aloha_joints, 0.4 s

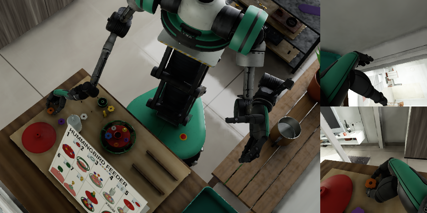R joints 7 24 -16 81 -33 -67 148, 513 -426 36, 72 -17 -67, -23 -97 0, 14, tips 15 25 124, 15 65 125, 7 44 72, -10 40 63, -21 39 57. L joints 51 23 12 120 24 -88 110, 530 322 673, 83 -55 10, -55 -78 31, 96, tips 15 12 123, 21 -106 124, 4 -106 125, -13 -107 122, -28 -104 102. Torso joints 376. Base. Camera 1011 224 1628, -43 -13 -89, -47 88 10
[0.885, 0.402, 0.210, 2.103, 0.418, -1.534, 1.922, 1.00, 0.015, 0.012, 0.123, 0.021, -0.106, 0.124, 0.004, -0.106, 0.125, -0.013, -0.107, 0.122, -0.028, -0.104, 0.102, 0.117, 0.427, -0.275, 1.414, -0.583, -1.177, 2.587, 0.15, 0.015, 0.025, 0.124, 0.015, 0.065, 0.125, 0.007, 0.044, 0.072, -0.010, 0.040, 0.063, -0.021, 0.039, 0.057, 0.376, 0.000, 0.000, 0.000]

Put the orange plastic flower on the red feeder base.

[0.883, 0.402, 0.212, 2.105, 0.419, -1.534, 1.921, 1.00, 0.015, 0.012, 0.123, 0.021, -0.106, 0.124, 0.004, -0.106, 0.125, -0.013, -0.107, 0.122, -0.028, -0.104, 0.102, 0.028, 0.459, -0.275, 1.660, -0.551, -1.301, 2.508, 0.00, 0.016, 0.042, 0.120, 0.018, 0.049, 0.120, 0.007, 0.044, 0.067, -0.010, 0.040, 0.060, -0.020, 0.040, 0.054, 0.377, 0.000, 0.000, 0.000]
